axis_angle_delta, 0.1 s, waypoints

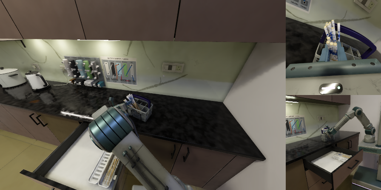R 614 304 1008, 87 -48 -13, -35 -78 52, 16. Base. Camera 12 156 1469, 84 6 -54, 7 -100 0

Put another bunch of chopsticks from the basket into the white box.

position: -0.1 0.0 0.0; rotation: -0.97 0.19 -0.13 0.3; gripper: 0.0
base: 0.0 0.0 0.0
